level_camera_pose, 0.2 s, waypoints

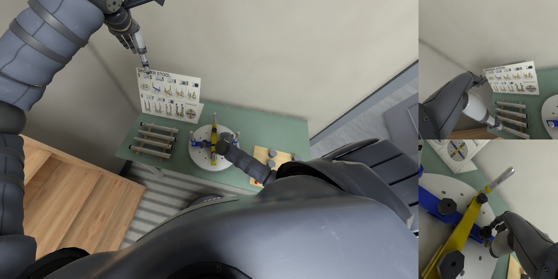R 91 751 366, 18 98 1, 11 -3 99, 5, tips 14 40 120, 15 75 123, 6 45 63, -10 43 56, -22 42 51. L -211 280 447, 0 100 0, 34 0 -94, 96, tips 15 12 123, 21 -106 124, 4 -106 125, -13 -107 122, -28 -104 102. Base. Head -20 62. Camera 820, 0 88 47, 100 0 0
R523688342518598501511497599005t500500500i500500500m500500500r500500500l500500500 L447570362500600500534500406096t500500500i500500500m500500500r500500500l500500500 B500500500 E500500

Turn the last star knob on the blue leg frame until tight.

R523687342518598502514496599000t510541469i511442467 E501500
